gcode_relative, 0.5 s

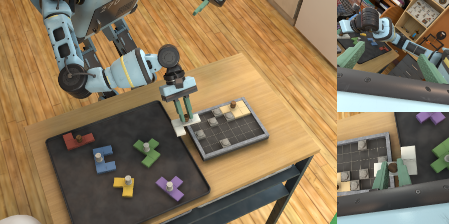R 660 -187 926, 60 -19 -77, -31 -95 -1, 18. L 404 46 1125, 18 -98 -7, -91 -19 36, 110. Base. Camera 1185 -785 1984, -43 43 -79, 70 72 0

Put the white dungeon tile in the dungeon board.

T1 G91 G1 X-0.4 Y70.7 Z-9.2 A0.0 B-0.2 C3.1 S0.2
